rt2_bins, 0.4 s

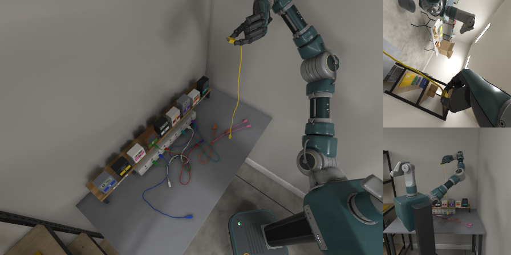R 324 -502 766, 90 26 -35, -28 96 0, 4, tips 15 33 124, 16 60 126, 6 45 63, -10 43 56, -22 42 51. Base. Camera 526 45 1119, -6 -55 -83, -99 11 0

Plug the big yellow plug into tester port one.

0 128 128 128 128 128 128 255 128 128 128 128 128 128 128 128 128 128 128 128 128 128 128 128 128 128
